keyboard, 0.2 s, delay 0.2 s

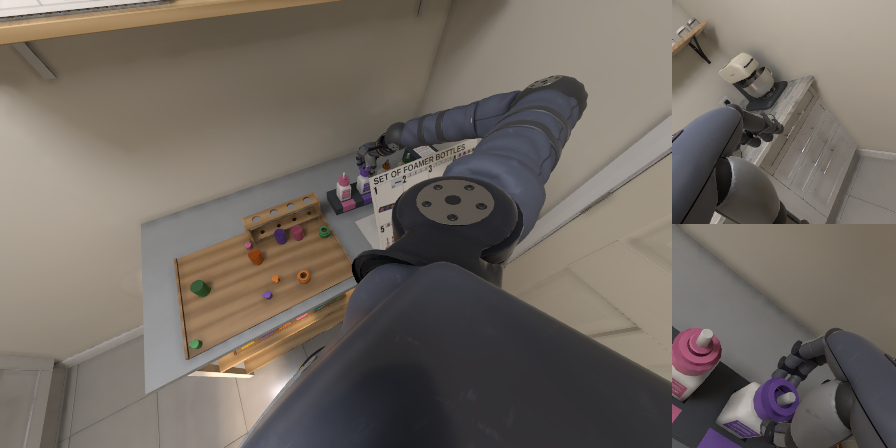R 111 565 641, 1 100 0, -47 0 88, 34, tips 15 21 124, 24 70 125, 6 69 125, -10 44 56, -22 42 51. L -553 317 -188, -33 94 10, 90 34 -26, 96, tips 15 12 123, 21 -106 124, 4 -106 125, -13 -107 122, -28 -104 102. Base. Head -54 55. Camera 703, 0 82 57, 100 0 0

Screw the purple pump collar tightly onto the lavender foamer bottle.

R> d2 s1 x15
